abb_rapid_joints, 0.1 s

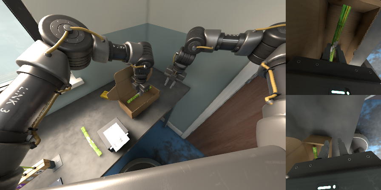R joints 106 39 -106 102 -71 10 14, 554 -247 122, 10 16 -98, -62 -76 -19, 28. L joints 108 -15 -118 74 -67 21 124, 540 -51 88, 9 6 -99, -81 -57 -11, 17. Torso joints 662. Base. Head -9 49. Camera 127 -11 554, 64 -10 -76, -15 -99 0
T_ROB_R: MoveAbsJ [106.4,38.5,-106.3,101.8,-70.7,10.3,13.6], vmax, fine, tool0;
T_ROB_R: g_MoveTo 28.5;
T_ROB_L: MoveAbsJ [108.5,-14.8,-118.3,73.7,-66.6,21.1,123.9], vmax, fine, tool0;
T_ROB_L: g_MoveTo 17.3;
Set_torso [662.0];
Set_base [0.0,0.0,0.0];
Set_head [-8.6,49.4];

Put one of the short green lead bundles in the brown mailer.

T_ROB_L: MoveAbsJ [103.4,-15.2,-120.2,72.5,-64.8,17.1,123.8], vmax, fine, tool0;
T_ROB_L: g_MoveTo 12.5;
